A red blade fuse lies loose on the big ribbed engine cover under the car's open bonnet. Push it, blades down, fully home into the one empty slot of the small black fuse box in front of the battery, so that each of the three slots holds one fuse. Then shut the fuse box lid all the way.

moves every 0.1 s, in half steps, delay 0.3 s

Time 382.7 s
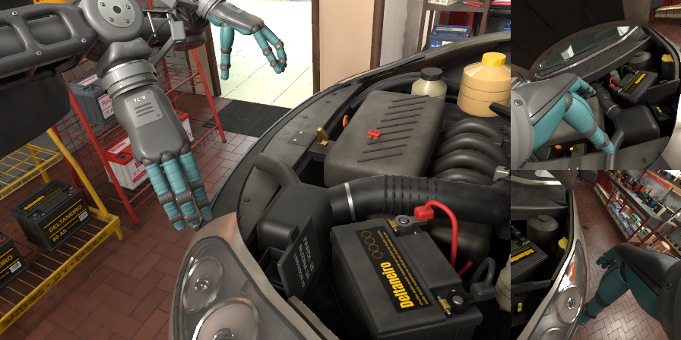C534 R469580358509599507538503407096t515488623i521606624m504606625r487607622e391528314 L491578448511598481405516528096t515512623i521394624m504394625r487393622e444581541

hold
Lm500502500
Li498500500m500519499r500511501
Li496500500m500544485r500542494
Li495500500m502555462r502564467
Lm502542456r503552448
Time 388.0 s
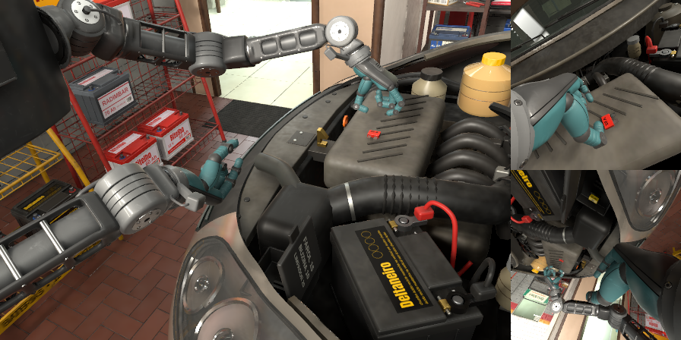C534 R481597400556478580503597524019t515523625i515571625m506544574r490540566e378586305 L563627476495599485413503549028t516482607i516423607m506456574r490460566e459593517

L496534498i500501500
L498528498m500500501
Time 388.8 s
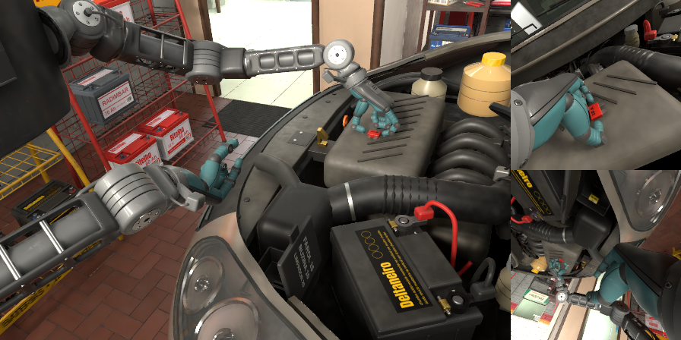C534 R481597400556478580503597524019t515523625i515571625m506544574r490540566e378585305 L562640475495599485412503548026t516481607i516425607m506456575r490460566e457598516

L502502498
L502504498
L502506498
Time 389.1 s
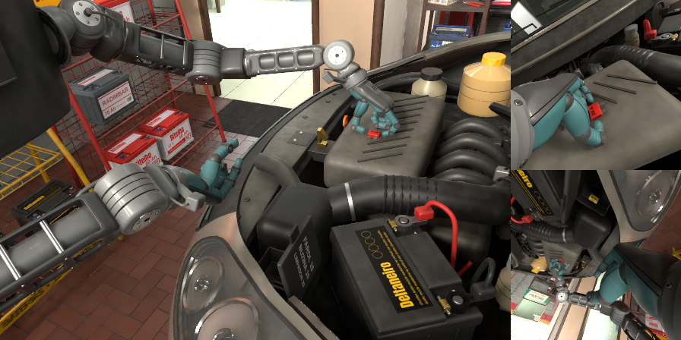C534 R481597400556478580503597524019t515523625i515571625m506544574r490540566e378585305 L562640475495599485412503548026t516481607i516425607m506456575r490459566e457598516

L500506500
hold
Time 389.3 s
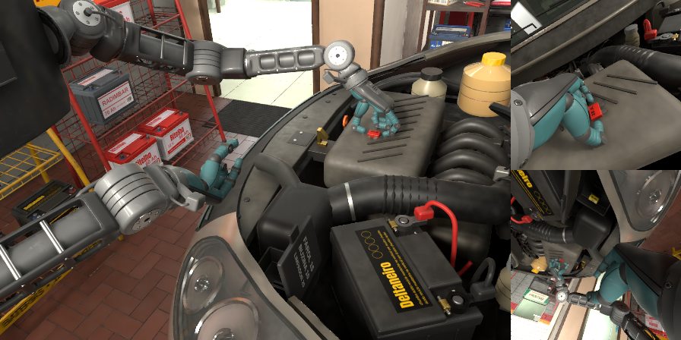C534 R481597400556478580503597524019t515523625i515571625m506544574r490540566e378585305 L562640475495599485412503548026t516481607i516425607m506456575r490459566e457598516

Lt501495500i501505500
L498504500
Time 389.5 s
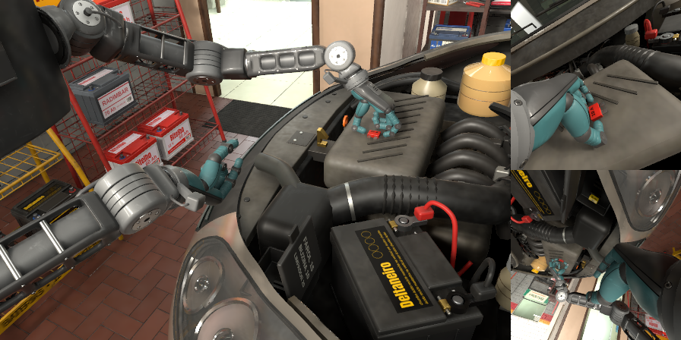C534 R481597400556478580503597524019t515523625i515571625m506544574r490540566e378585305 L563640475495599485412503548026t516482606i516425607m506456575r490459566e457598515

Li501505500
L500502498i500505500
Li500505500
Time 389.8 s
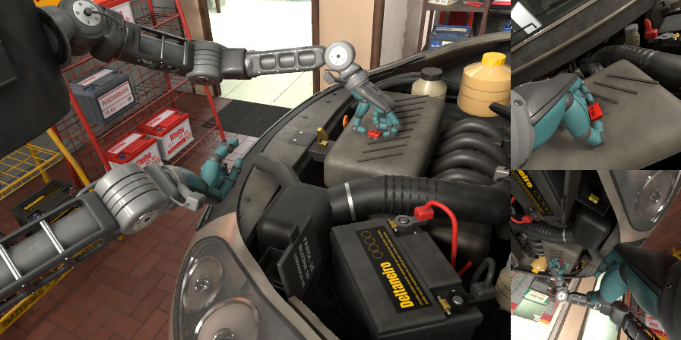C534 R481597400556478580503597524019t515523625i515571625m506544574r490540566e378585305 L563640475495599485412503548025t516481606i516426607m506456575r490459566e457598515

Lt499504500i500505500
Li500505500
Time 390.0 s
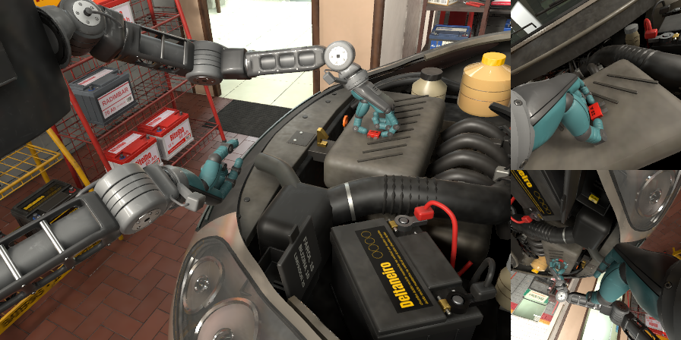C534 R481598400556478580503597524019t515523625i515571625m506544574r490540566e378586305 L562640475495599485412503548020t517478606i517430607m506456575r490459566e457598515

Li500505500
Li501505500
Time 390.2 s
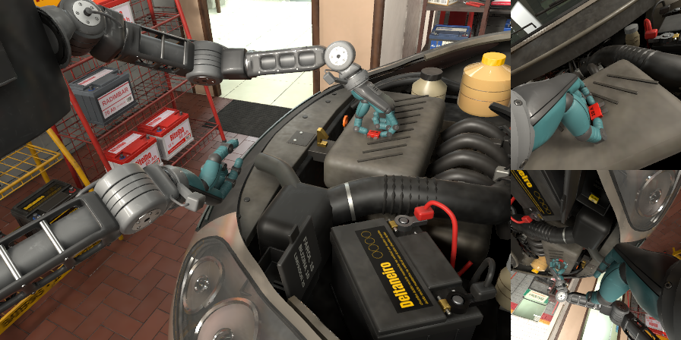C534 R481597400556478580503597524019t515523625i515571625m506544574r490540566e378586305 L563640475495599485412503548017t517477606i517433607m506456575r490459566e457598515

Li501505500
Li500501499
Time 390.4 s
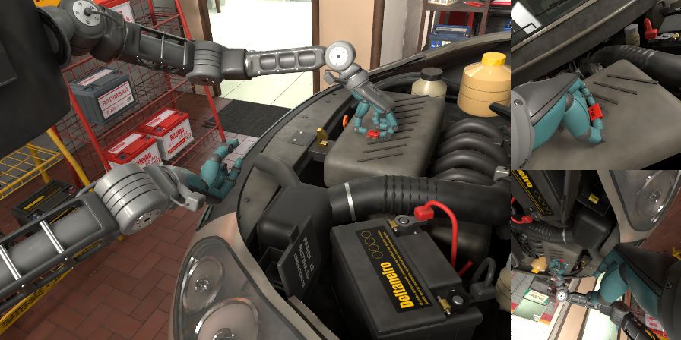C534 R481597400556478580503597524019t515523625i515571625m506544574r490540566e378585305 L563640475495599485412503548018t516479606i517435608m506456575r490459566e457598515

Lt500497500i500502499m500500498r500500499
Lt500494499i500503497m500500497r500500497
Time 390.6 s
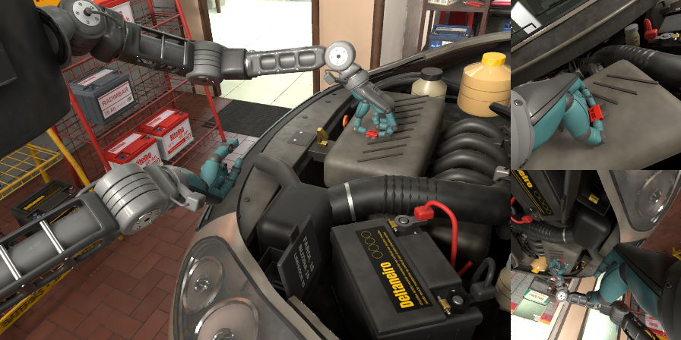C534 R481597400556478580503597524019t515523625i515571625m506544574r490540566e378585305 L563640475495599485412503548018t516480606i518438608m506456575r490459566e457598515

Li501505498m500500497
Lt500495499i501507497m500500497r500500497
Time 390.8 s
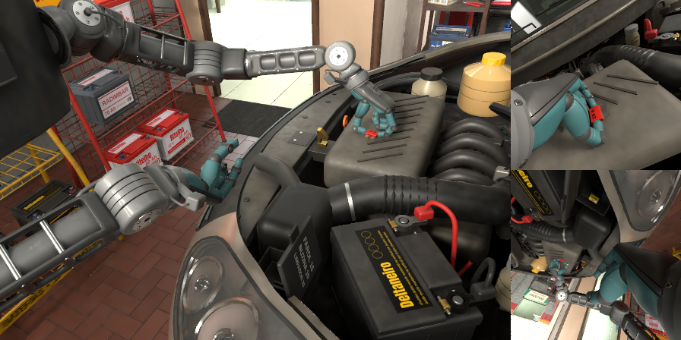C534 R481597400556478580503597524019t515523625i515571625m506544574r490540566e378585305 L563640475495599485412503548018t516481606i518439608m506456575r490459566e457598515

Lm500500497r500500497
Lm500500497
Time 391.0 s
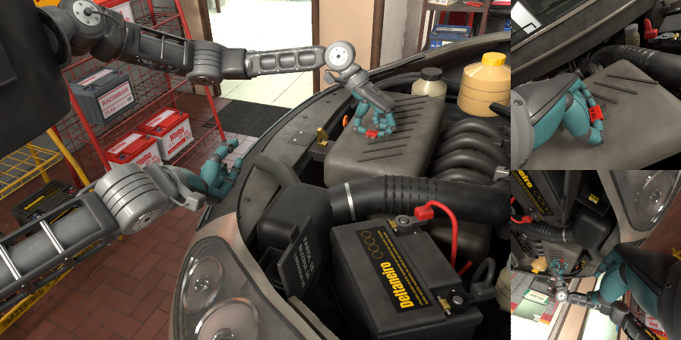C534 R481597400556478580503597524019t515523625i515571625m506544574r490540566e378585305 L563640475495599485412502548016t517479606i518438608m506456573r490459565e457598515

L498504500t500496498m500500497r500500497
hold
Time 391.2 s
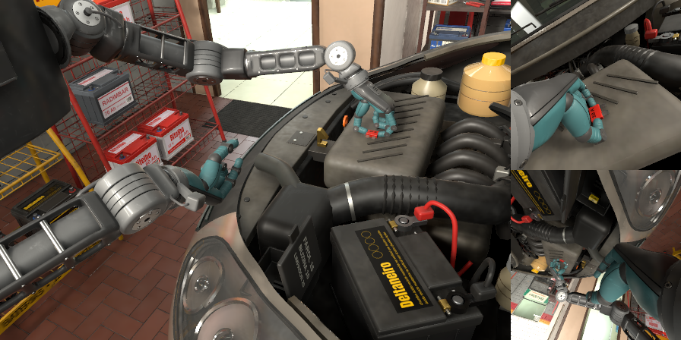C534 R481597400556478580503597524019t515523625i515571625m506544574r490540566e378585305 L563640475495599485412502548015t517477606i518437608m506456571r490459563e457598515

L500502500m500500497r500500497
L498500500
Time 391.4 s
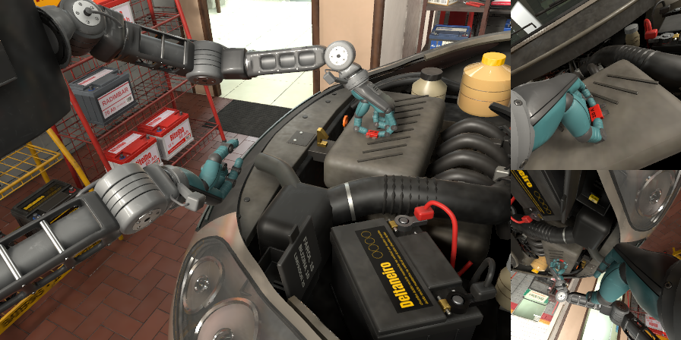C534 R481597400556478580503597524019t515523625i515571625m506544574r490540566e378585305 L563640475495599485412502548015t517477607i518437608m506456569r490459561e457598515

L498490498t499497498m500500497r500499498
L496476496t499498498m500500497r500499498
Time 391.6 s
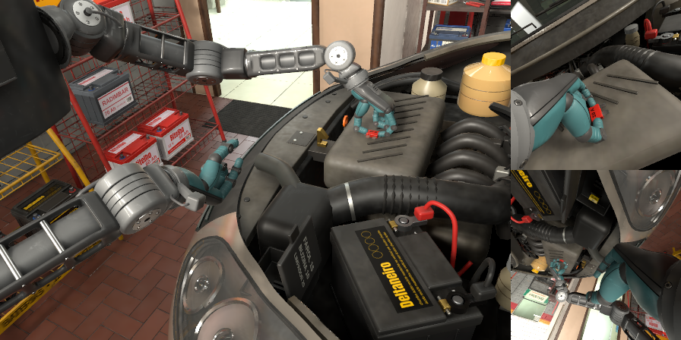C534 R481597400556478580503597524019t515523625i515571625m506544574r490540566e378585305 L563640475495599485412503548015t517477607i518437608m506456568r490459560e457598515

L495460493t498500499i501506498m500499498
L489448491i501505498m500499500r499499500
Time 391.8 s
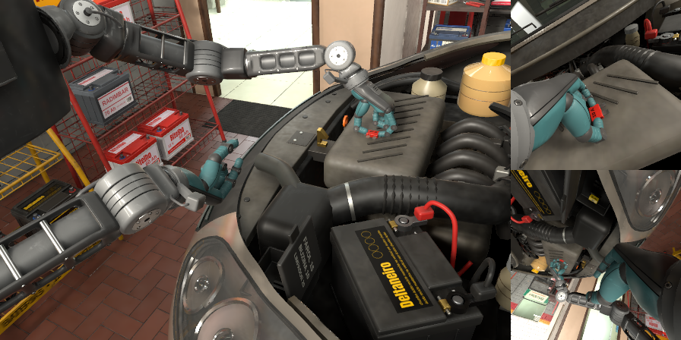C534 R481597400556478580503597524019t515523625i515571625m506544574r490540566e378586305 L562640475495599485412502548015t518476607i518437609m506456566r490459558e457598515

L480444482500502500500t499500499i501506498m500500502r500499502
L467446470502504502500t500499499r500500502
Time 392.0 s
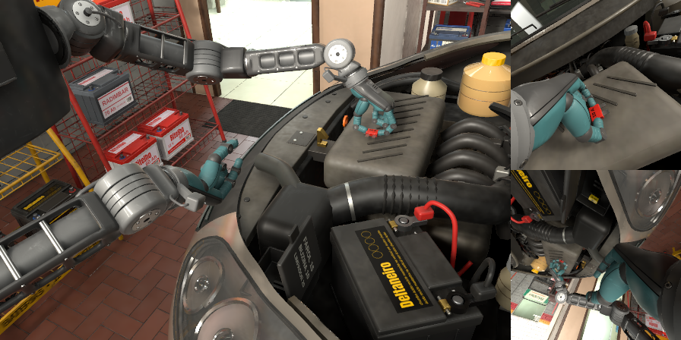C534 R481598400556478580503597524019t515523625i515571625m506544574r490540566e378586305 L562638475495599485412502548015t518477607i518437609m506456564r490459557e457597516

L454452459504506502500t500498499
L441458447506510501500t500497498i501506497
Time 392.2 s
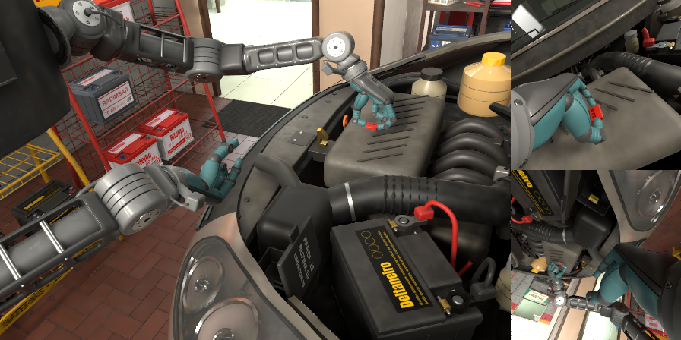C534 R481597400556478580503597524019t515523625i515571625m506544574r490540566e378585305 L561632474495599485412503548016t516478607i518438608m506456563r490458556e457596518

L432464440508512501500t500496498m500499499r500499498
L427466434508512503500t500496498i502507496m500499498
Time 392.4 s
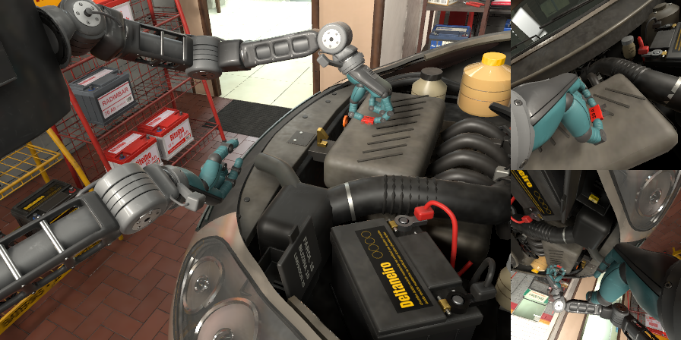C534 R481597400556478580503597524019t515523625i515571625m506544574r490540566e378585305 L557627471494599486413502549016t516478607i518438609m506456565r490458558e456595520

L427468432508512503500t500495498i502508496
L427468434510514503500
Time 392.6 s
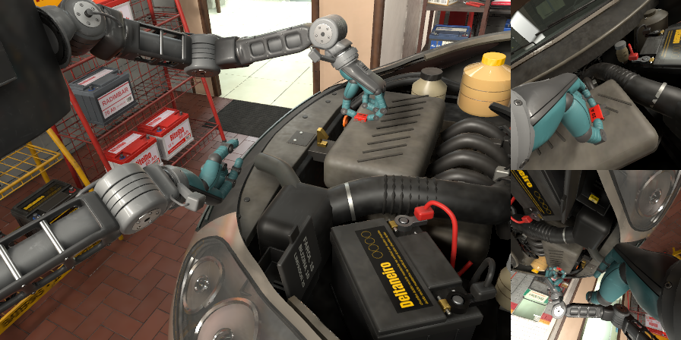C534 R481597400556478580503597524019t515523625i515571625m506544574r490540566e378585305 L551622465494599489415501552016t517478607i518438609m506456565r490458558e455594522

L425468434510514503500t499496498i501508496
L425466432508512503500m500500499
